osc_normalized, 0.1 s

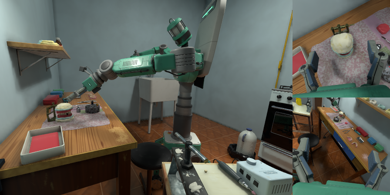R 548 -299 475, 17 94 -31, 98 -15 9, 116. L 662 604 248, 78 15 -61, 19 -98 0, 102. Base. Camera 275 1230 391, 6 -98 -20, -100 -7 4

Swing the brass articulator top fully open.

[-0.002, 0.000, 0.001, 0.000, 0.000, 0.000, -1.00, 0.024, 0.006, -0.044, 0.000, 0.000, 0.000, -0.70, 0.000, 0.000, 0.000]
